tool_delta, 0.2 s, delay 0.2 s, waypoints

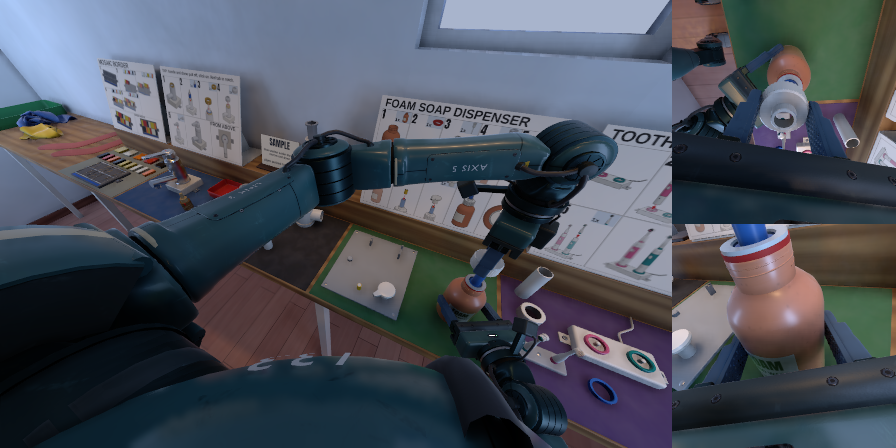R 290 492 253, -3 26 96, 100 -1 4, 75. L 278 334 250, 0 100 -1, 69 1 73, 48. Base. Camera 548, 0 69 72, 100 0 0

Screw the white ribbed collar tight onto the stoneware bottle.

R500501500500499500490 L490505505500500497490 B499500500
